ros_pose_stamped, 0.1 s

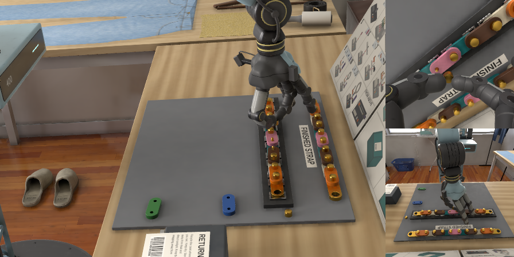R 765 -15 838, 4 5 -100, 65 76 6, 6, tips 0 -17 158, 30 97 175, 0 12 160, -30 98 175. Camera 714 -1305 1512, -10 88 -47, 99 6 -9
pose: {position: {x: 0.7653, y: -0.0147, z: 0.8378}, orientation: {x: 0.347, y: 0.937, z: 0.031, w: 0.009}}
gripper: {position: 0.0063}
thumb: {thumb_x: 0.0000, thumb_y: -0.0172, thumb_z: 0.1580}
index: {index_x: 0.0303, index_y: 0.0974, index_z: 0.1753}
middle: {middle_x: 0.0000, middle_y: 0.0124, middle_z: 0.1599}
ring: {ring_x: -0.0303, ring_y: 0.0979, ring_z: 0.1754}

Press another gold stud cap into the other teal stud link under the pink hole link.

pose: {position: {x: 0.7577, y: -0.0322, z: 0.8317}, orientation: {x: 0.376, y: 0.926, z: 0.031, w: 0.010}}
gripper: {position: 0.0000}
thumb: {thumb_x: 0.0000, thumb_y: -0.0028, thumb_z: 0.1493}
index: {index_x: 0.0303, index_y: 0.0954, index_z: 0.1764}
middle: {middle_x: 0.0000, middle_y: -0.0097, middle_z: 0.1458}
ring: {ring_x: -0.0303, ring_y: 0.0973, ring_z: 0.1757}
